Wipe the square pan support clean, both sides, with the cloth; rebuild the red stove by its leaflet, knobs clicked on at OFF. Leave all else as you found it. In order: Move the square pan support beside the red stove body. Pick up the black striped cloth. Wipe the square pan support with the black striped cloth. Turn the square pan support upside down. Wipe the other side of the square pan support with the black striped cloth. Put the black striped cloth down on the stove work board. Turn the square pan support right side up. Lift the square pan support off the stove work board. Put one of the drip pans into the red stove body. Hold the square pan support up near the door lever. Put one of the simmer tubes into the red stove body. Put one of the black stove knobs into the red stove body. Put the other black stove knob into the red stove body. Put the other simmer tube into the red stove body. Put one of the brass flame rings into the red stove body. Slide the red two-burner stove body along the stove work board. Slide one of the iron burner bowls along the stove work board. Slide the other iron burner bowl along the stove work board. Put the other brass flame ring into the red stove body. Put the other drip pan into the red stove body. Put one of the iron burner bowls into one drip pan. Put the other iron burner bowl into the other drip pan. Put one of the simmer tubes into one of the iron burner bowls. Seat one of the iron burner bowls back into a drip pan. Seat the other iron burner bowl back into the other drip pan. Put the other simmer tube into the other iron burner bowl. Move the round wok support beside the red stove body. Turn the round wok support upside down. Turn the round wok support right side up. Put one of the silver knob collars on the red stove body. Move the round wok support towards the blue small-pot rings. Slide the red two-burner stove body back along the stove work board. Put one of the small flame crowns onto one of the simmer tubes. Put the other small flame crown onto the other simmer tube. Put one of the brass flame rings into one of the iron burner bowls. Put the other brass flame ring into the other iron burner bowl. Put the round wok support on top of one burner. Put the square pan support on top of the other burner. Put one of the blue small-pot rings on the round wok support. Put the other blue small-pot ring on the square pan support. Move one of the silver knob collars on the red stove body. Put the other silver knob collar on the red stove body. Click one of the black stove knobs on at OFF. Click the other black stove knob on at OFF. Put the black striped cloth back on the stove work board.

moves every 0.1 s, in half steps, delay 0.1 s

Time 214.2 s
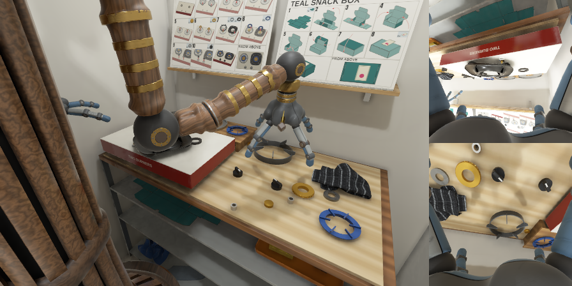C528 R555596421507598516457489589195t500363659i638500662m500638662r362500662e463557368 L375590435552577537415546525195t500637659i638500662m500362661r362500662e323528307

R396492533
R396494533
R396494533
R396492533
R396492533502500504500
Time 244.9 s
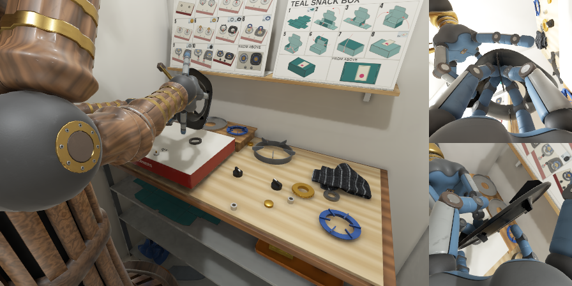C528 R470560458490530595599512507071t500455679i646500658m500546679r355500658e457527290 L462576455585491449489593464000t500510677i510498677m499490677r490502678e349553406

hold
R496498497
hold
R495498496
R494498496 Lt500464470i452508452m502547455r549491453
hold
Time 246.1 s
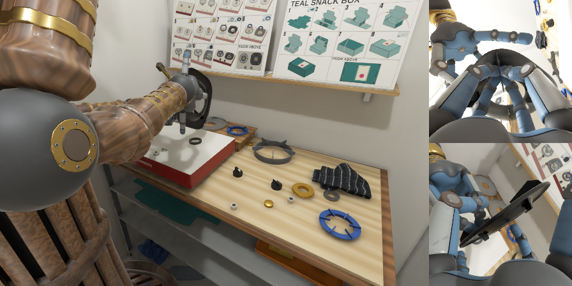C528 R469560457490530595599512507071t500455679i646500658m500545679r355500658e456526289 L462576456585491449489593464000t500510677i510498678m499490677r490502678e349553407

R488494486 L497502515
R482492487 L495502521i452510452r548489453
R476492488 L491504522
R473492487 L489506526
R472492485 L490506528t499463468i452511452m503547456r548488453
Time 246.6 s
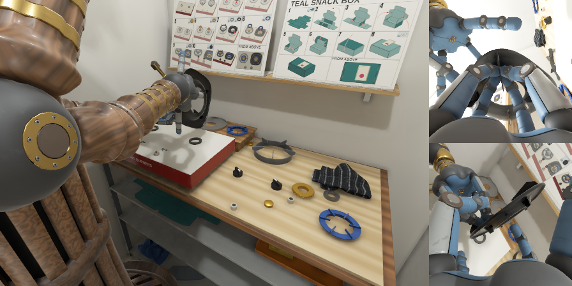C528 R465558454490530595599512506071t500455679i646500658m500545679r355500658e454523286 L461578461585491449489593464000t500510677i510498678m499490677r490502678e350552411

R476492483 L488506529
R490496476494498496500 L485504528505500502500
R510502470489496492500 L480502526507500505500
R535508462483494489500 L475500522509502509500
R554516457478492484500 L473498518513502512500
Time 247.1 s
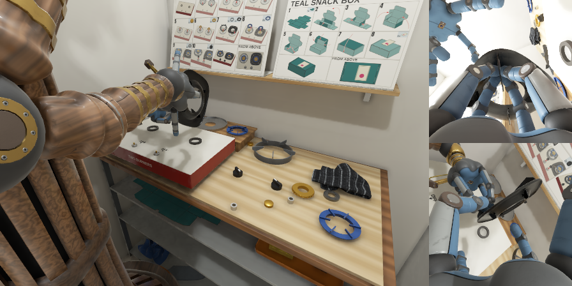C528 R464558448490536593599508508070t500455679i646500658m500545679r355500658e450519282 L457580469586495448486593467000t500510677i510498678m499490677r490502678e351549418

R570520453475490481500 L471498517516504514500
R576520452471490479500 L469498514517504516500t499463467i452512452m503546456r548487453
R576518459471492479500 L470496511518504518500
R569516467474492480500e544508511 L470498507522506520500
R562514477475492481500 L471498501523508524500
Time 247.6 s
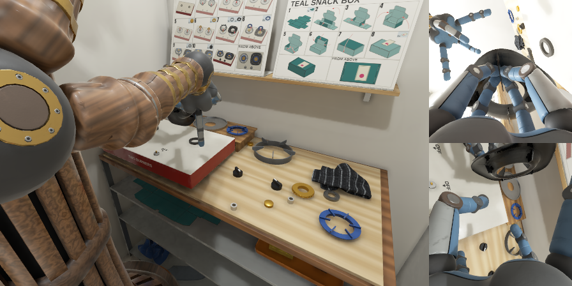C528 R483564436491559580598493516070t500455679i646500658m500545679r355500658e458516280 L449581473583516446470593481000t500510677i510498678m500490677r490502678e349550418

R559512483476494483500 L472498498524508526500
R550510488479494486500 L472500494527508527500
R540508491484494486500 L472500494528508528500t499463467i452513452m503546457r548486453
R529504494488496490500 L473500491528508528500
R516502496492500493500 L474500493527508527500
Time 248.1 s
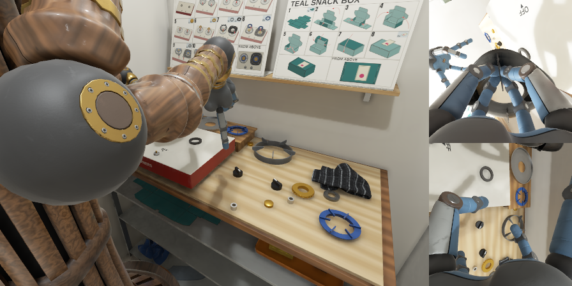C528 R498568432495574567595484525070t500455679i646500658m500545679r355500658e471520285 L442583473570550449445583505000t500510677i510499678m500490678r490501678e346551416

R505500497 L474502493527508527500
R499498498499500498500 L474502493528508528500
L474506493528506528500
L475510495525506528500t499463466i452514452r548485453
L476518497525508528500
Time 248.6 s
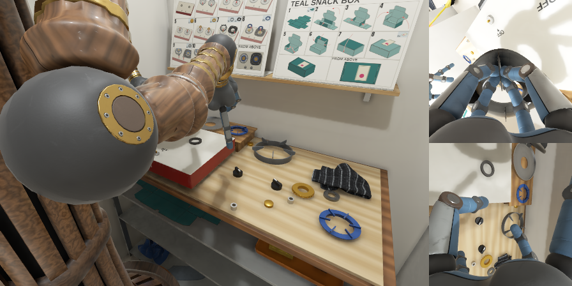C528 R499568432496576565595483526070t500455679i646500658m500545679r355500658e472522286 L434586472549578461426561528000t500510676i510499678m500490678r490501678e346552413

L477522498527508527500
L478524500528508528500
L478526500526508529500
L477526498526508529500
L477526498527508527500
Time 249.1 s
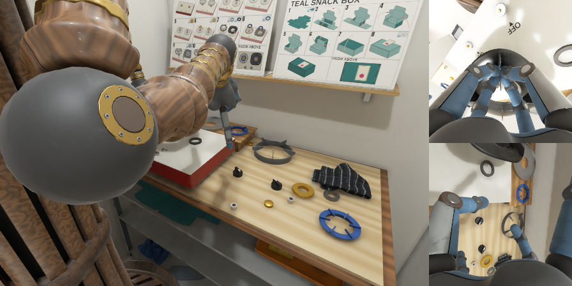C528 R500568432496576565595483526070t500455679i646500658m500545679r355500658e472522286 L427593474522595480416529545000t500509676i510499678m501489678r490500678e347552410

L479524498526506525500
L483522497522504520500
L488514499514504515500t499462466i452514452m501547457r547486454
L491508500509504509500t499464468i454515456m500545460r544485458
L495502498t499468473i459517464m500539468r539484466
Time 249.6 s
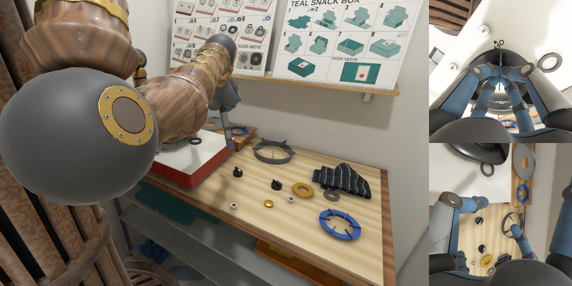C528 R499568432496576565595483526070t500455679i646500658m500545679r355500658e472522286 L422599474502600497415503552000t500509676i511499678m502489678r490499678e348553406

L496500497502500499500t499471477i464518469m500535474r534483472
Lm499535473
Li463517469m499536473
hold
L499496498m497537472r533485473
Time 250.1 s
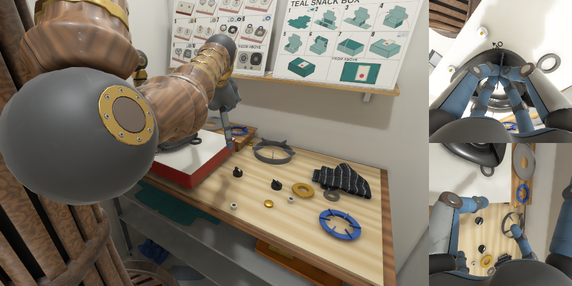C528 R499568432496576565595483526070t500455679i646500658m500545679r355500658e472522286 L422600474500600499415501553001t500509676i512500678m503488679r491498677e348553406

L499494498
hold
Lm496537472
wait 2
L497498499500498496500i463516469m495537471r532486474
L496500500497498495500
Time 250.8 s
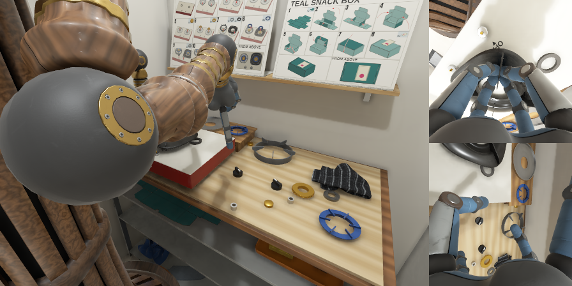C528 R499568432496576565595483526070t500455679i646500658m500545679r355500658e472522286 L422599474500600499415501553001t500509676i511500678m503488679r491498678e348553406

L490504503494496492500
L488508506492494488500t501469474i461515466m494539468r535487471
L488510506490492485500t501470476i463515469m494537471r532486474
L486512507490492485500t501469475i461515467m494539468r534487472
L488512506492492488500t501470476i463515469m493537471r532487475
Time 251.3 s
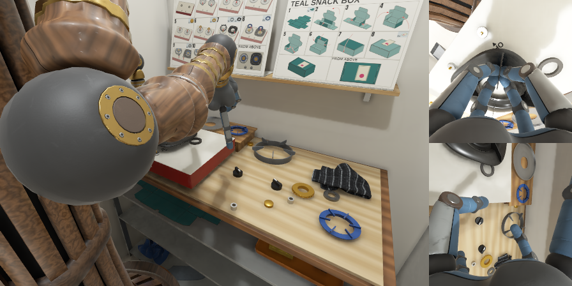C528 R499568432496576565595483526070t500455679i646500658m500545679r355500658e472522286 L421602476508599492413510548001t500509676i511500678m503488679r491498678e347554405

L493512504495496491500t501469474i461515467m493540468r534487472
L496510502499498494500t501469474m493539468
L497508499t501467472i459514464m493542465r537488469
L496504497t501470476i463515470m493537471r532487475
L496502497t501469474i461514467m493540468r534487472
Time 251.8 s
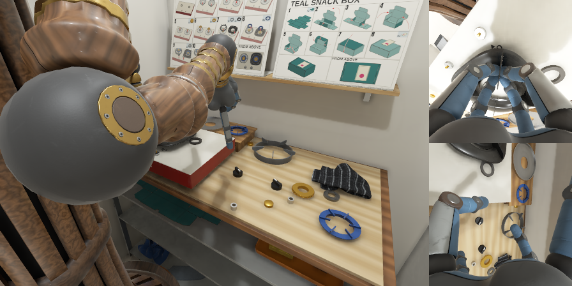C528 R500568432496576565595483526070t500455679i646500658m500545679r355500658e472522286 L420606477514598488412518544001t500509676i511499678m503488679r491498678e346554405

Lt501470476i463515469m492538470r532487475
Lt501470475
Lt501470475
Lt502470475i463514469
Lt501477483i469507477m493530479r526495482
Lt500492495i489504494m497511494r509496495
Lt500501500i501500500m500499500r499500500
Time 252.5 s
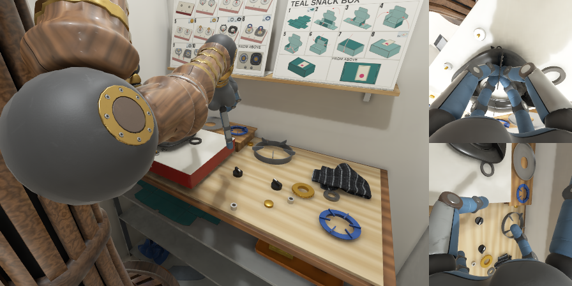C528 R499568432496576565595483526070t500455679i646500658m500545679r355500658e472522286 L419606477514598489412518544002t500510676i512499678m503488679r490498678e346554404

Lt500501500
L497498499t500501499i501500499m499499499r499499499
Lt500501499i501501499m499499499r498499499
Lt500505500i505501499m499494499r493500500
Lt500514501i512501499m497487499r485501500
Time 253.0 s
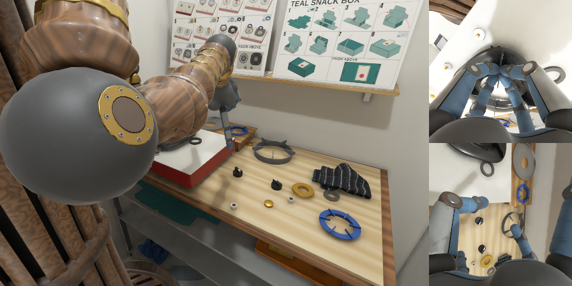C528 R499568432496576565595483526070t500455679i646500658m500545679r355500658e472522286 L419606477514598489412518544009t500513677i516499679m503484679r487498678e345554404

Lt500518501i513501500m497485499r486501501
Lt500510501i509500501m498491500r490501501
Lt500502501m499497501
hold
L499498498
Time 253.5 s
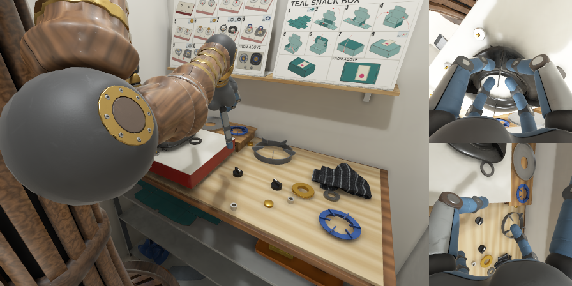C528 R499568432496576565595483526070t500455679i646500658m500545679r355500658e472522286 L419606477515598489412518544037t500528678i528500679m500471679r472499679e345554404

L499490498
L501480497
L515470499504504503500
L535466498508510503500t500503500i503500500m500497500r497501500
L557470498513516504500t500509500i509500500m500492500r491501500
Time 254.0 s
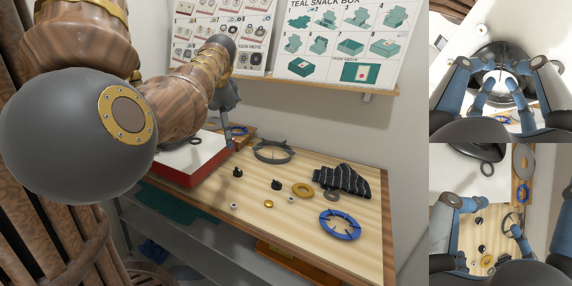C528 R499568432496576565595483526070t500455679i646500658m500545679r355500658e472522286 L422601477513599490413516546036t500528679i528500679m500472679r472499679e346554405

L571480498516518505500t500514500i514500500m500487500r486500500
L562486498515514503500t500517500i517500500m500483500r483500500
L539492498511510503500t500517500i518500500m500482500r482500500
L517496498505506502500t500517500i518500500m500481500r482500500
Lt500517500i518500500m500481500r482500500
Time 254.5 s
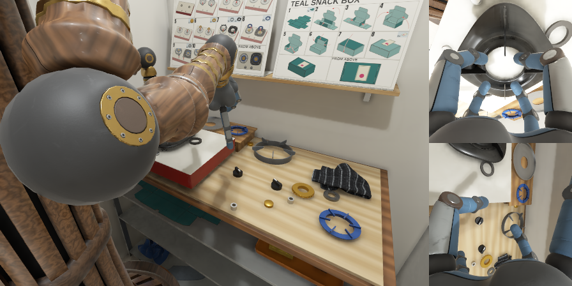C528 R500569432496576565595483526070t500455679i646500658m500545679r355500658e472522286 L437598477508600500419506559079t500550679i549500679m500451679r451500679e352551412

L496498497501500497500t500517500i519500500m500481500r482500500
Lt500517500i519500500m500482500r481500500
Lt500517500i519500500m500482500r481500500
Lt500517500i518500500m500482500r481500500
Lt500517500i518500500m500482500r482500500
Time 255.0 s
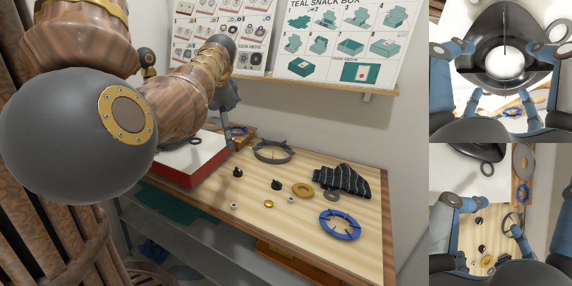C528 R499568432496576565595483526070t500455679i646500658m500545679r355500658e472522286 L437597477509600501419507559135t500578679i578500679m500423679r423500679e352551412

Lt500517500i518500500m500482500r482500500
Lt500519500i518500500m500482500r482500500
Lt500516500i518500499m500482499r482500499
Lt500515498i517500497m500483497r483500497
Lt500515494i517500493m500483493r484500493
